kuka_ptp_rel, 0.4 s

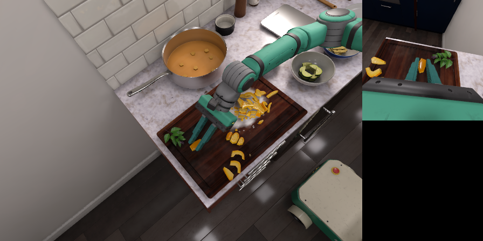R joints 12 69 -84 103 -105 56 -5, 509 527 40, -3 70 -71, 100 5 0, 25. Camera 264 646 784, 42 -16 -89, -62 -77 -15

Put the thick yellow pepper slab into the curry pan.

PTP_REL {A1 0.46, A2 1.86, A3 1.60, A4 1.00, A5 1.09, A6 1.32, A7 1.78}
GRIP(23.8)
